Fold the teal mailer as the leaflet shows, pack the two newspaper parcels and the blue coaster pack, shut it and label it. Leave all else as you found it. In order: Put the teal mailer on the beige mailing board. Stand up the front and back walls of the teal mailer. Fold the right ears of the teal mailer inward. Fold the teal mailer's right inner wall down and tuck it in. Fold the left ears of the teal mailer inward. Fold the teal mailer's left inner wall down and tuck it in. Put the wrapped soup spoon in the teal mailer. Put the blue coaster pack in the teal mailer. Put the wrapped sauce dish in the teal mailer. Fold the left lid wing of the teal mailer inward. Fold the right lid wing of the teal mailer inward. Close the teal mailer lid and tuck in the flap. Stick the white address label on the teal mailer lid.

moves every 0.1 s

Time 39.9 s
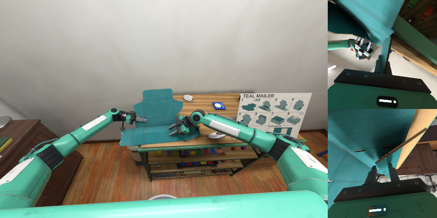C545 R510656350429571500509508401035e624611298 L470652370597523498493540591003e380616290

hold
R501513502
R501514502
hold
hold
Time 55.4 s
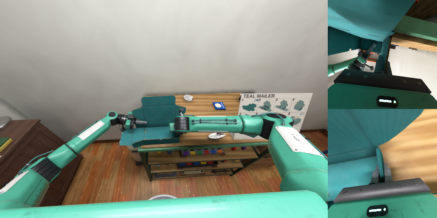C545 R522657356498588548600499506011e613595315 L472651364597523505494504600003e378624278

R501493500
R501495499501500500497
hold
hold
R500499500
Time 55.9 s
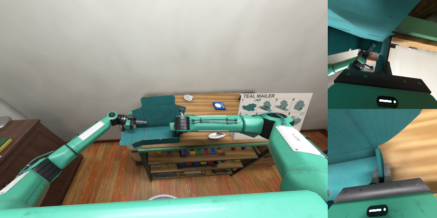C545 R523657356499588548600498506010e613594315 L472651364597522505494504600003e378624278

R500504500
R500510499
R500514499e497505500 L499502498501501502500
R500516499500501499496
R501518499500501498508
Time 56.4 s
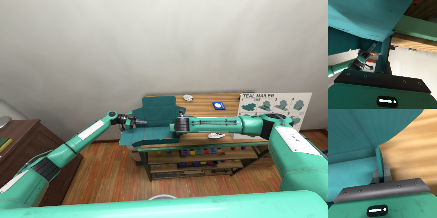C545 R522660357497587549600500507009e613595316 L471651364596526505494503600003e377623279

R501521499 L499501499
R501521500
R501522501
R501520501
R501519501503501499506
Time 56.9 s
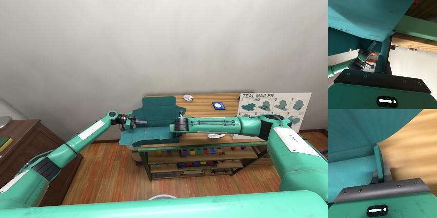C545 R522662357498589546600499506010e612596316 L471651365597526505494503600003e378624280

R501515502
R501510502
R500504501
R500500501 L498501500
R500499501
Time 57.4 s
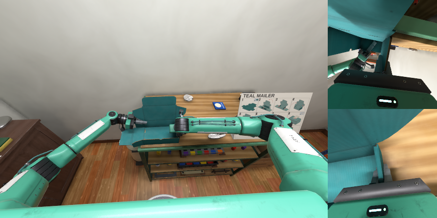C545 R522662356498589546600499506010e613596315 L471651364597526504495503600003e377623279

hold
hold
hold
L500499499500500500500
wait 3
L500499499500500500500
hold
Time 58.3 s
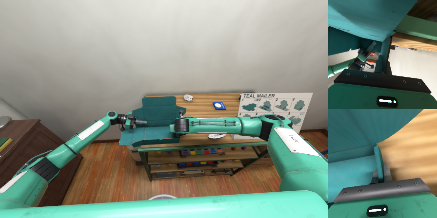C545 R522662356498588547600499506009e613596315 L472651364596526505494503600003e377623278

hold
hold
hold
L500500499500500500518
hold
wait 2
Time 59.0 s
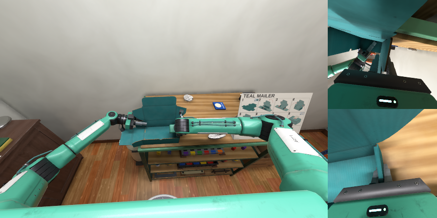C545 R522662356498588547600499506009e613597315 L471651364596526505494503600021e377623278

L492500499500501499510
L475502498
L460503497501499499500
L453502496501498499500
L454502498501499498510
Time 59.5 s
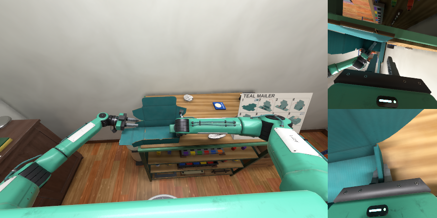C545 R523662356498588548600499506009e613597315 L455652362597524506493502600040e373622273

L458502504501499499500
L470503516500499499500
L486503533e517496530
L511504536
L538504525501500501500
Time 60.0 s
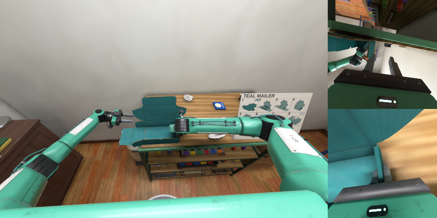C545 R523662356498588547600499506009e613596314 L448654375597522507492502600041e377620280

R501501500 L542503501502500501505
L524500479
R501501500502500499500 L509500468501499500505
R500501500 L512500468
L523500475500500500500
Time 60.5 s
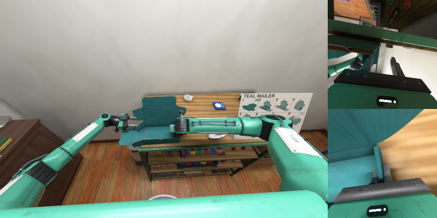C545 R523661356498588547600499507009e614596315 L460655365597522508491500600050e376624275

L529500484
L530500492500501500486
L528499500e511502511
L522499504500500500462
L511499503
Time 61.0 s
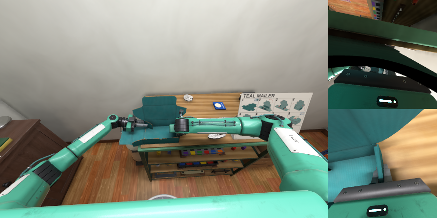C545 R522661356498588547600499506010e613597315 L472655363597523508492500600007e379626276

L503499500
L502499499
hold
L502500500500500500497
hold
